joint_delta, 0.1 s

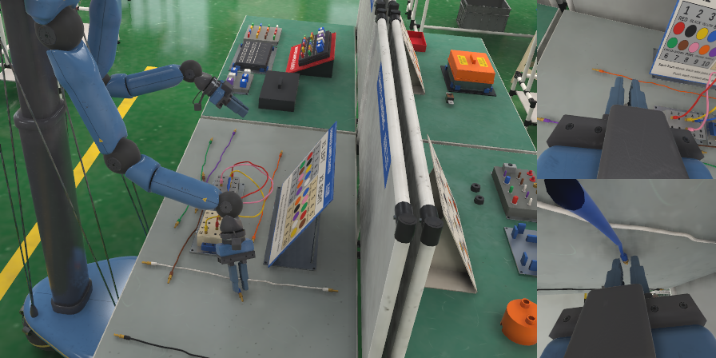R joints 10 17 65 -28 -64 -118, 574 -397 28, 23 -47 -85, 90 45 0, 15. L joints 8 -21 128 8 -53 -10, 482 248 217, 82 0 -58, 0 -100 0, 12. Torso joints 776. Base. Camera 715 -1574 1189, -6 83 -56, 99 11 6

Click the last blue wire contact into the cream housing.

R500505478497514508500 L499501499499500501500
